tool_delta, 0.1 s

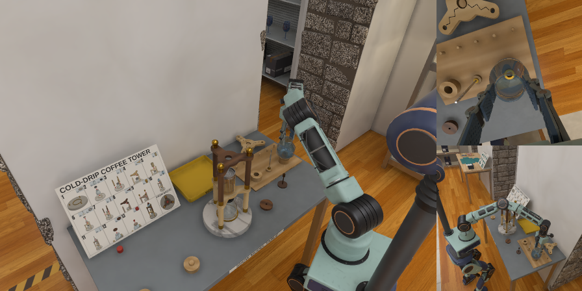R 334 927 1227, 0 100 -1, 80 0 60, 55. Base. Camera 1846, 0 62 78, 100 1 0

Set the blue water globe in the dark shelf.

R498492456500500500490 B500500500
